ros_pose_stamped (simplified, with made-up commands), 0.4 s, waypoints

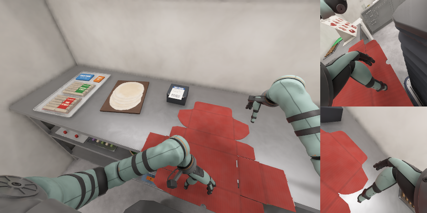R 607 -219 998, -14 0 -99, 99 0 -14, 81, tips 13 -11 103, 18 88 105, 4 89 105. L 265 -49 895, -21 -3 -98, -18 98 0, 68, tips 13 1 105, 18 -79 106, 3 -79 105. Base. Head 19 41. Camera 105 27 1441, 67 24 -70, 32 -95 -2
right_pose: {position: {x: 0.6067, y: -0.2191, z: 0.9978}, orientation: {x: -0.707, y: -0.704, z: 0.049, w: 0.049}}
right_gripper: {position: 0.0806}
right_thumb: {thumb_x: 0.0127, thumb_y: -0.0105, thumb_z: 0.1032}
right_index: {index_x: 0.0182, index_y: 0.0877, index_z: 0.1048}
right_middle: {middle_x: 0.0038, middle_y: 0.0892, middle_z: 0.1052}
left_pose: {position: {x: 0.2651, y: -0.0490, z: 0.8948}, orientation: {x: 0.088, y: -0.990, z: 0.008, w: 0.107}}
left_gripper: {position: 0.0677}
left_thumb: {thumb_x: 0.0127, thumb_y: 0.0011, thumb_z: 0.1046}
left_index: {index_x: 0.0179, index_y: -0.0789, index_z: 0.1058}
left_middle: {middle_x: 0.0033, middle_y: -0.0794, middle_z: 0.1051}
base: {forward: 0.0000, left: 0.0000, turn_left: 0.000}
head: {pan: 0.331, tilt: 0.719}

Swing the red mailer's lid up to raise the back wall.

right_pose: {position: {x: 0.6070, y: -0.2190, z: 0.9975}, orientation: {x: -0.707, y: -0.704, z: 0.050, w: 0.049}}
right_gripper: {position: 0.0637}
right_thumb: {thumb_x: 0.0632, thumb_y: 0.0460, thumb_z: 0.0883}
right_index: {index_x: 0.0212, index_y: 0.1147, index_z: 0.0882}
right_middle: {middle_x: 0.0038, middle_y: 0.1124, middle_z: 0.0981}
left_pose: {position: {x: 0.2654, y: -0.0490, z: 0.8946}, orientation: {x: 0.088, y: -0.990, z: 0.008, w: 0.108}}
left_thumb: {thumb_x: 0.0129, thumb_y: 0.0007, thumb_z: 0.1045}
left_index: {index_x: 0.0179, index_y: -0.0791, index_z: 0.1057}
left_middle: {middle_x: 0.0033, middle_y: -0.0792, middle_z: 0.1050}
base: {forward: 0.0000, left: 0.0001, turn_left: 0.001}
head: {pan: 0.328, tilt: 0.720}
